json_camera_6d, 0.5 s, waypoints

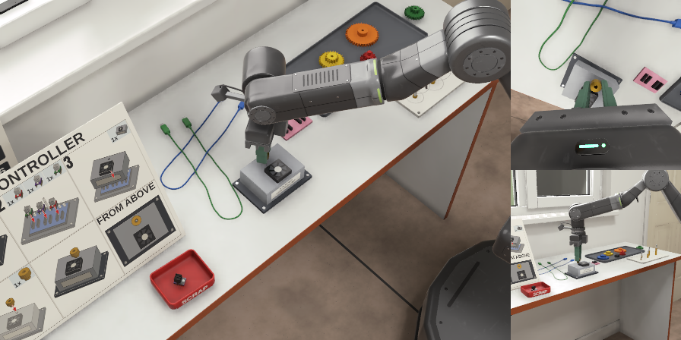R 17 -36 1486, 1 60 80, 24 -78 58, 20. Camera 1980, 0 -60 -80
{"arm": {"position": [0.017, -0.036, 1.486], "rotation": [-0.971, -0.188, 0.148, 0.239, -0.778, 0.581], "gripper": 0.020}}

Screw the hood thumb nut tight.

{"arm": {"position": [0.016, -0.036, 1.485], "rotation": [-0.481, -0.702, 0.526, 0.877, -0.387, 0.285], "gripper": 0.000}}
